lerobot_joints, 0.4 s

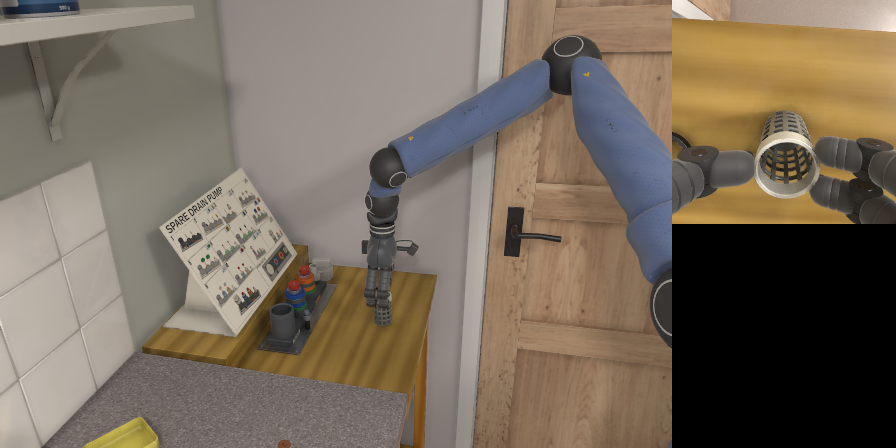R joints 8 123 -33 110 -57 22 39, 451 -789 69, 1 0 -100, 41 91 0, 38, tips 0 -31 159, 15 30 160, -15 29 160. Torso joints 589. Base. Camera 701 365 795, -11 -91 -40, -99 14 -4
{"j1.pos": 8.3, "j2.pos": 122.7, "j3.pos": -33.2, "j4.pos": 110.0, "j5.pos": -56.8, "j6.pos": 22.3, "j7.pos": 38.7, "grip.pos": 25, "thumb_x.pos": 0.0, "thumb_y.pos": -31.1, "thumb_z.pos": 158.7, "index_x.pos": 15.2, "index_y.pos": 30.0, "index_z.pos": 159.9, "middle_x.pos": -15.2, "middle_y.pos": 29.3, "middle_z.pos": 160.2, "t1.pos": 589.4, "forward.pos": 0.0, "left.pos": 0.0, "turn_left.pos": 0.0}

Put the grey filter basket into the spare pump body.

{"j1.pos": 4.9, "j2.pos": 124.7, "j3.pos": -26.3, "j4.pos": 107.0, "j5.pos": -60.0, "j6.pos": 26.9, "j7.pos": 41.2, "grip.pos": 15, "thumb_x.pos": 0.0, "thumb_y.pos": -27.3, "thumb_z.pos": 157.3, "index_x.pos": 15.2, "index_y.pos": 26.2, "index_z.pos": 158.5, "middle_x.pos": -15.2, "middle_y.pos": 26.4, "middle_z.pos": 159.3, "t1.pos": 588.9, "forward.pos": 0.1, "left.pos": 0.0, "turn_left.pos": 0.0}
